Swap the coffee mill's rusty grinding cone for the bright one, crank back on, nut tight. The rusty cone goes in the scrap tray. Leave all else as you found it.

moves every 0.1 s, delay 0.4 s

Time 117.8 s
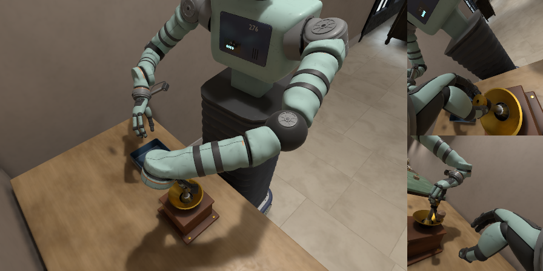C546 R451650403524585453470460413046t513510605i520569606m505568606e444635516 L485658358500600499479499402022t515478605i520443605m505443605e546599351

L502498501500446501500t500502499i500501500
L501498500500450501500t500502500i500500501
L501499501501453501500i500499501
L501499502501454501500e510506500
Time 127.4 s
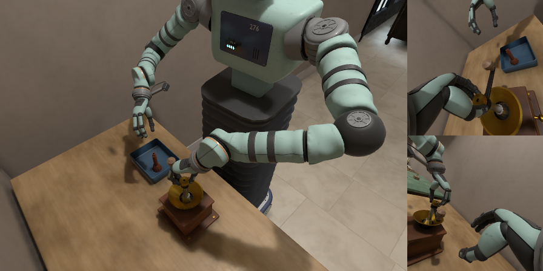C546 R452650402524585453470460413046t513510605i520569606m505568606e444635516 L485658358500600499598500482019t517476604i520443605m504446604e575589340

L501498501500522501500t491470486
L500498500500510500500t490471486i499515495
hold
Lt488471486i498514495
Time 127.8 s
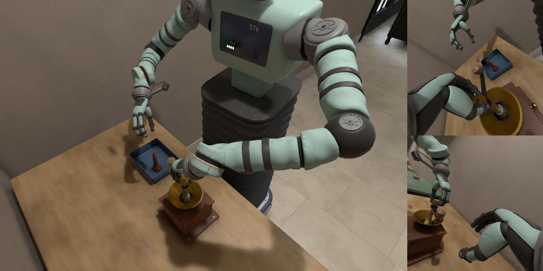C546 R452650403524585453470460413046t513510605i520569606m505568606e444635516 L485658358500600500581500442017t521475604i519445605m504446604e572592341

hold
Lt486471486
hold
Lt485471485m501512495
L500498500
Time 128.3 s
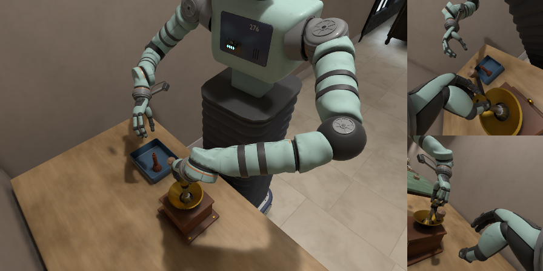C546 R452650402524585453470460413046t513510605i520569606m505568606e444635516 L485658358500600500572500431016t522474604i520445605m504446604e569594342

hold
Lt486471485
hold
Li499511496
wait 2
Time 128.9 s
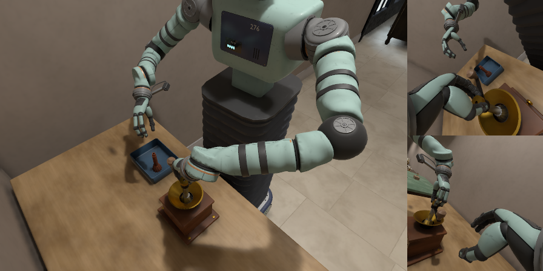C546 R452650403524585453470460413046t513510605i520569606m505568606e444635516 L485658359500600500572500431016t518474604i519447604m506444605e570594342

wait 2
Lt494482493i500506498m499509497
Lt498497500i500501500m500502500
Lt500501500i500499500m500499500
Lt499501500i499498500m500499500
Lt497501500i499498500m500498500
Lt496498500i499501500m500499500
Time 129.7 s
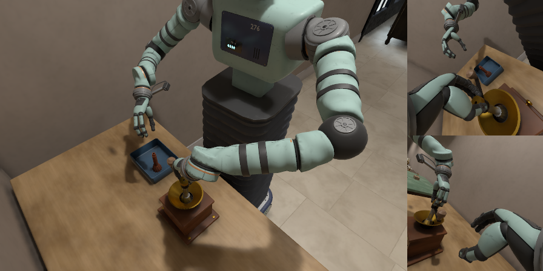C546 R452650403524585453470460413046t513510605i520569606m505568606e444635516 L486658359500600500572500431016t518474604i520447604m506443605e570594342

L501496500t497502499i500497500m500495500
L502493501t495510499i500489500m500490500
L502488501t494517499i500482500m500487500
L501484501t495514500i500486500m499491500
